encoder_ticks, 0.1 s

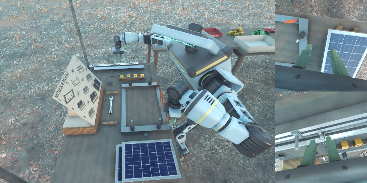R joints 104 67 -81 49 125 -90 78, 519 -550 867, 9 59 -80, -99 15 0, 24. L joints 146 75 -95 130 -71 101 -139, 363 331 1023, 1 0 -100, 26 97 0, 42. Torso joints 379. Base. Camera 625 728 1643, -16 -71 -69, -97 23 0
3236,2812,1121,2603,3470,1024,2934,24,3710,2900,968,3524,1240,3201,470,42,379,0,0,2048

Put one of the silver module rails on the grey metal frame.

3231,2811,1122,2609,3470,1032,2936,24,3710,2900,968,3524,1240,3201,470,42,379,0,0,2048
